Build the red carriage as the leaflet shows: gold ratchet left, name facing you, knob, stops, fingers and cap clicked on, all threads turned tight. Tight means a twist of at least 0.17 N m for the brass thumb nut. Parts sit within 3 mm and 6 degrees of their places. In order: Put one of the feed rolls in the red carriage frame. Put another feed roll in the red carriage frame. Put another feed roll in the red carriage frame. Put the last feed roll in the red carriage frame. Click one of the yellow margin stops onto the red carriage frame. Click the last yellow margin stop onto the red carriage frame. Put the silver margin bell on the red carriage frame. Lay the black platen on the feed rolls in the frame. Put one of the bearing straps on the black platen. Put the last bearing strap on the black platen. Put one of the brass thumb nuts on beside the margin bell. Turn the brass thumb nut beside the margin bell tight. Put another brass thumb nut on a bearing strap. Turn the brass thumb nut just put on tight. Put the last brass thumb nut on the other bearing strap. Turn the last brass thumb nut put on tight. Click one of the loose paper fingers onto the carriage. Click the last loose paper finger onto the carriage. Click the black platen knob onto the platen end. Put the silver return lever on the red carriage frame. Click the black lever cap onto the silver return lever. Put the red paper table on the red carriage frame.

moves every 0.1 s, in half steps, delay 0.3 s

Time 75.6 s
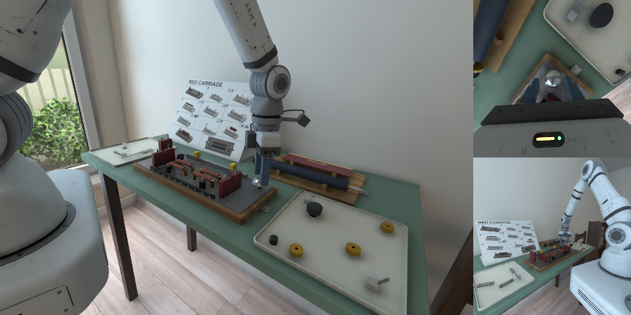C522 R521564380499600500511500401052e469435347

R585498560500556500500
R586502561500556500500
R582508558500554500500
R574510552501548498500
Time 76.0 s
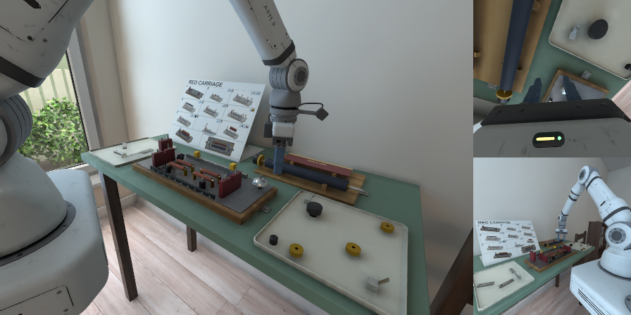C522 R536562390499600500477499403044e476442352

R555516540501538498500
R536518525501528498500
R516514512
R505504504500506500500
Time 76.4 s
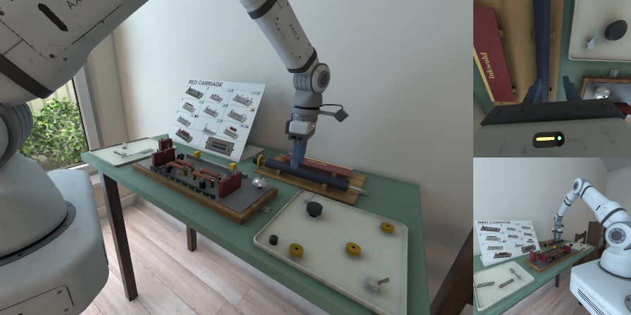C522 R551564400499600500446499416044e486453358

hold
hold
hold
R498512499501498498500
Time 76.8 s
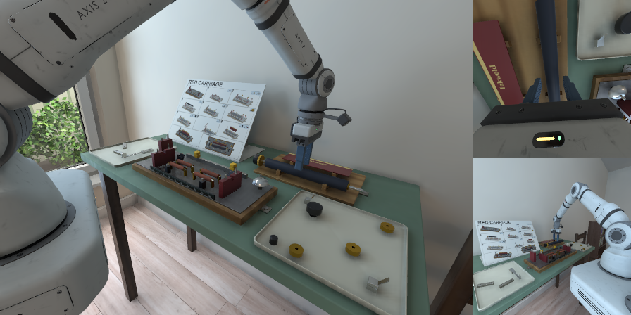C522 R553566402499600500440499420044e488455360

R498524499
R498528499
R500524500
R500522500
R500520500
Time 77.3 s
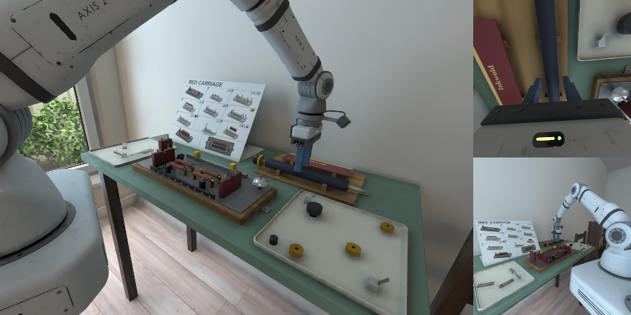C522 R553569402499600500441500419044e488457360

R500512500
hold
hold
R500498500500500500478
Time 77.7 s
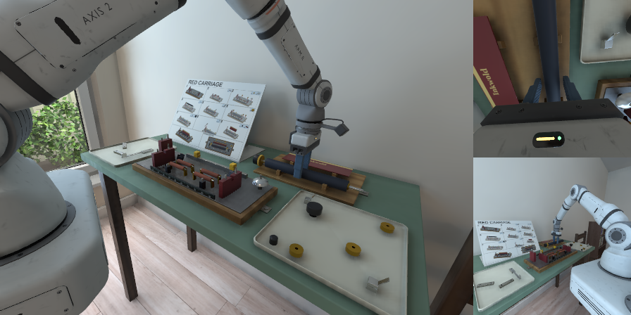C522 R553573402499600500441500419044e490459361

hold
hold
hold
hold
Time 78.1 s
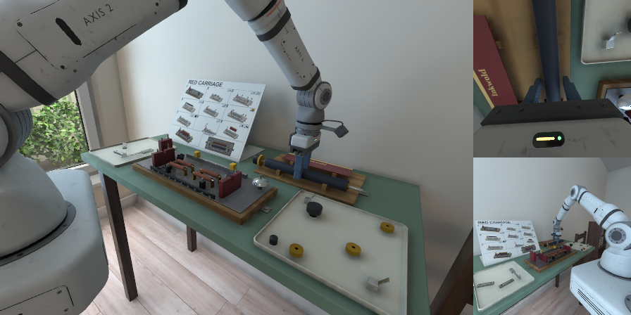C522 R553573402499600500441500419034e490459361

R498500499
hold
hold
R498482499500500500496
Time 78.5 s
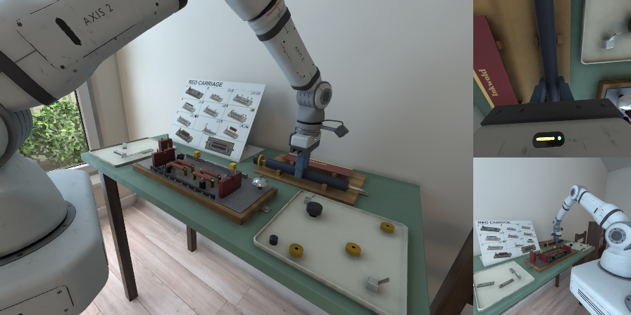C522 R553573402499600500441500419025e490458361

R497460500
R488432499
R474416498
R446414494
R422424493
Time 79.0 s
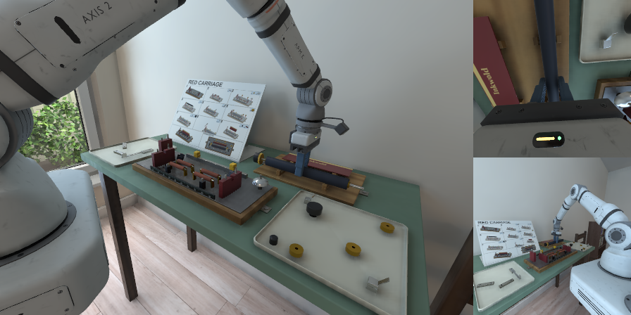C522 R552568402499600500441500419025e487455360

R400444489
R392460490
R386476488499500502500
R385484489
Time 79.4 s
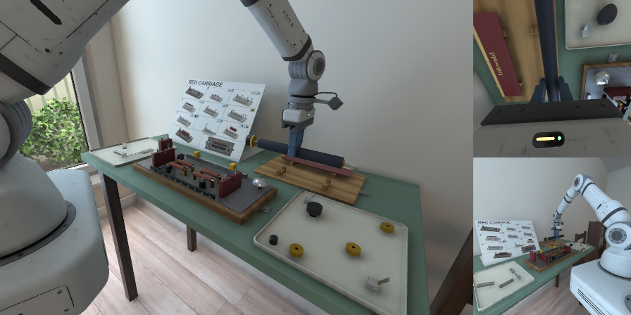C522 R541553401500600500441500419024e474441355

R384492487
R385496489
R383500488
R383500488
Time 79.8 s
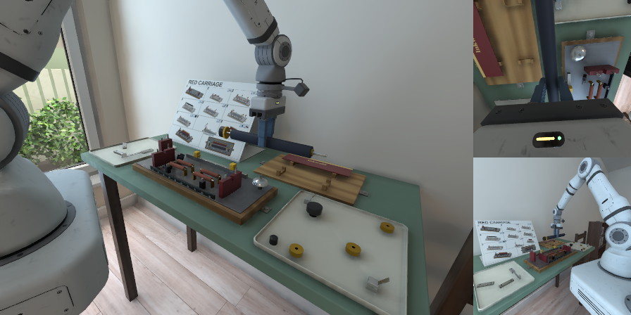C522 R518548398500600500441500419024e459431351

R384504487
R387510489
R395518490
R409526490
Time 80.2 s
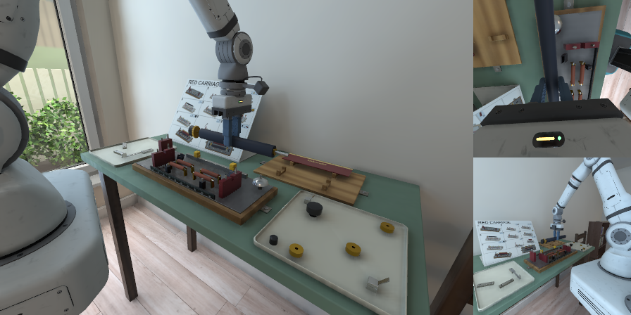C522 R495549396500600500441500419024e447425346

R439532494
R471532498
R493522500
hold
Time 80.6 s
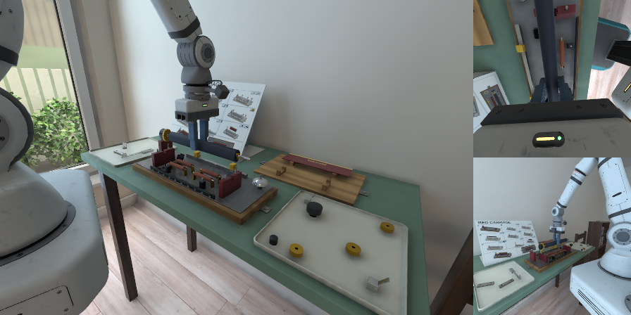C522 R475553394500600500441500419024e440423345

hold
hold
hold
R500502500
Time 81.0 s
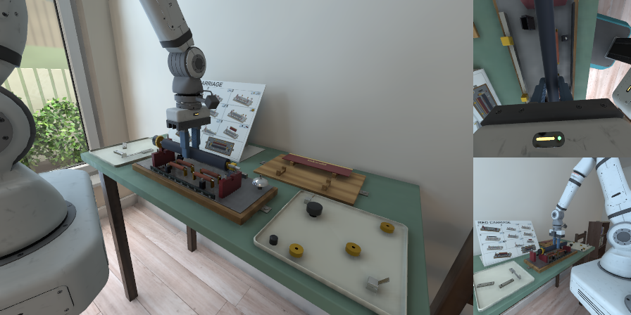C522 R473557394499600500441499419024e441424347

R500508500501500498500
R500516500
R500520500
R500522500
R500520500
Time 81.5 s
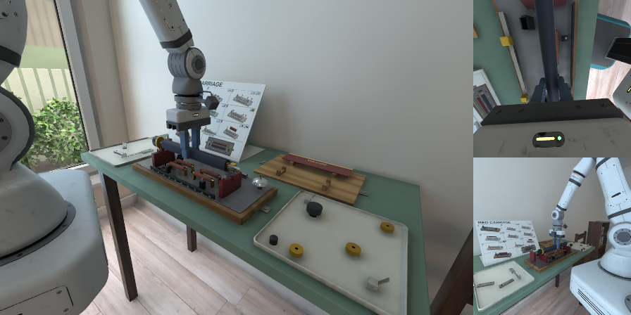C522 R473558394500600500441500419024e442424348

R498520499
R498518499
R500512500
hold
